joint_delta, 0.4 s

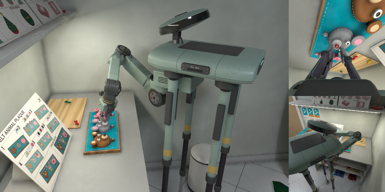R joints 17 117 -76 140 -76 99 146, 464 215 89, 40 -15 -91, 36 93 0, 21. Torso joints 602. Base. Camera -307 1060 752, 47 -77 -43, -85 -52 1

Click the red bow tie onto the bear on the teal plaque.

R544463535463487508308533 B500500500
